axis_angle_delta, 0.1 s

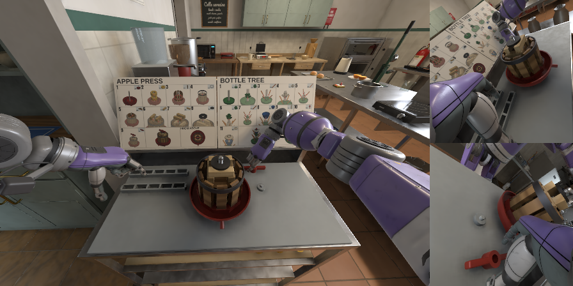R 533 -280 54, 20 16 -97, -62 78 0, 46, tips 15 5 125, 15 88 125, 6 44 74, -10 40 66. L 415 168 198, 0 0 -100, -57 82 0, 59, tips 15 4 124, 15 -98 125, 6 -44 74, -10 -40 66. Base. Head -12 38. Camera 137 -18 517, 77 -16 -61, -21 -98 0

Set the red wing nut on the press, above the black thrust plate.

right position: 0.0 0.0 -1.5; rotation: -0.04 0.03 1.00 0.7; gripper: 3.1; thumb: 0.0 1.1 0.0; index: 0.0 -1.1 0.0; middle: 0.0 0.0 0.0; ring: 0.0 0.0 0.0
left position: 0.0 0.0 0.0; gripper: 5.9; thumb: 0.0 0.0 0.0; index: 0.0 0.0 0.0; middle: 0.0 0.0 0.0; ring: 0.0 0.0 0.0
base: 0.0 0.0 0.0
head: 0.1 0.1
